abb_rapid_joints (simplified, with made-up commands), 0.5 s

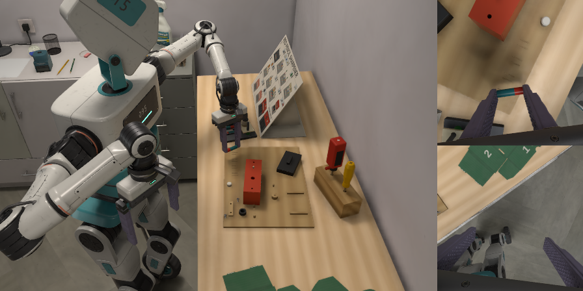R joints 125 69 -91 119 -63 111 -104, 330 -310 301, 0 0 -100, -36 -93 0, 128. L joints 111 76 -124 134 -97 73 19, 329 291 63, 5 -5 -100, -62 -78 1, 48. Torso joints 395. Base. Camera 722 -875 1094, -27 72 -64, 94 34 -3
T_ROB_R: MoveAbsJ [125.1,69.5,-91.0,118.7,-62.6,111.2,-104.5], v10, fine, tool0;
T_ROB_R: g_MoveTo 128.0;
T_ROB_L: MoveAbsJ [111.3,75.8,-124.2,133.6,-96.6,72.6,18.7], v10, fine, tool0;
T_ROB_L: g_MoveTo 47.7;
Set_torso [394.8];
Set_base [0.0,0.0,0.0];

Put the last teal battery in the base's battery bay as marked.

T_ROB_R: MoveAbsJ [125.2,69.4,-91.0,118.7,-62.6,111.3,-104.4], v10, fine, tool0;
T_ROB_L: MoveAbsJ [111.4,98.8,-121.3,130.3,-98.7,83.7,-19.6], v300, fine, tool0;
T_ROB_L: g_MoveTo 37.7;
Set_base [0.0,0.1,0.0];
